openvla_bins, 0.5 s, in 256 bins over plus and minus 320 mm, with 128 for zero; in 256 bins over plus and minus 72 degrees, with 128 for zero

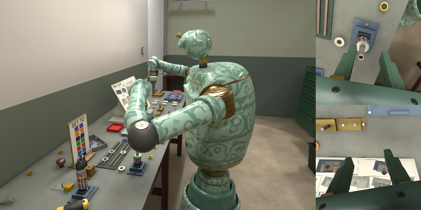R -31 -100 1510, -1 95 30, -1 30 -95, 50. L -77 136 905, 0 95 30, 98 6 -19, 38. Base. Camera 558, 0 -95 -30

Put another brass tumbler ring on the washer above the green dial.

128 128 128 128 128 128 117 141 139 157 128 123 126 89 128 128 128
